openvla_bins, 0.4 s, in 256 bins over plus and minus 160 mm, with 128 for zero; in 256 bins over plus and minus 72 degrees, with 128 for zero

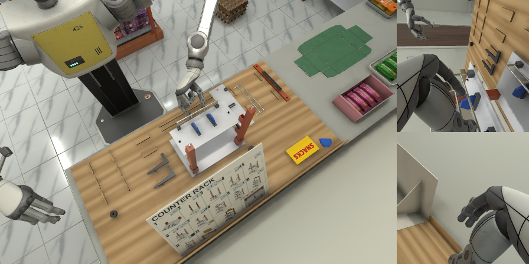R -421 222 613, 42 56 72, 75 24 -62, 57, tips 13 14 134, 26 87 136, 6 88 136, -11 44 72. L -13 -88 811, 41 85 34, 83 -50 25, 30, tips 13 -18 134, 17 -79 135, 7 -49 68, -11 -47 60. Base. Camera 1701, -2 -38 -92

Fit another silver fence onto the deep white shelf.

128 128 128 128 128 128 140 128 128 128 128 128 128 128 128 128 128 128 128 128 129 132 129 127 128 35 128 128 128 128 128 128 128 128 128 128 128 128 128 128 128
